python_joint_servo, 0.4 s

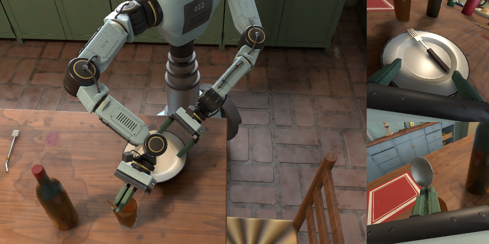R joints 101 67 -128 89 -156 83 -64, 486 -653 880, 28 -90 -34, -95 -30 0, 5. L joints 65 -18 -95 59 98 -21 146, 356 -359 791, -3 -89 -45, -100 3 0, 110. Torso joints 174. Camera 1025 -838 1909, -49 40 -77, 65 76 -2
right.servo_j([1.768, 1.173, -2.227, 1.561, -2.728, 1.450, -1.113])
right.gripper.move(0.005)
left.servo_j([1.129, -0.318, -1.656, 1.038, 1.704, -0.360, 2.554])
left.gripper.move(0.110)
torso.move(0.174)

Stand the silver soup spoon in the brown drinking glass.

right.servo_j([1.755, 1.168, -2.228, 1.554, -2.728, 1.444, -1.102])
right.gripper.move(0.000)
left.servo_j([1.129, -0.320, -1.659, 1.032, 1.704, -0.366, 2.551])
